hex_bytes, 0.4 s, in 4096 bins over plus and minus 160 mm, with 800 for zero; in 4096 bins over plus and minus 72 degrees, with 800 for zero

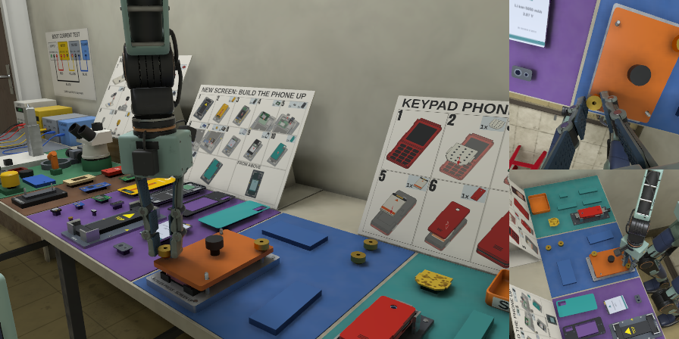R -154 301 635, 0 100 0, 98 0 -20, 25. Base. Camera 366, -1 27 96, 100 3 0

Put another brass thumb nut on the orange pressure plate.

800800800805802CDAFFF800800800
